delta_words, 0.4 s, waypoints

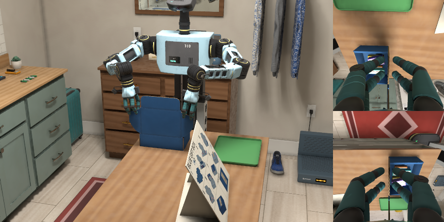R -174 786 2052, 18 98 -3, 26 -2 97, 16, tips 19 -16 131, 19 16 131, -19 15 131, -19 -15 131. L 97 784 1979, -16 99 5, -25 1 -97, 15, tips 19 16 131, 19 -15 131, -19 -16 131, -19 16 131. Base. Camera 1842, 0 36 93, 100 1 0

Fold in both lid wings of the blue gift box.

R down 11 away 1 tipaway 0 close 12t500506500i500494500m500492500r500508500 L down 12 away 1 tipaway 0 close 14t500494500i500508500m500508500r500494500 B500500500
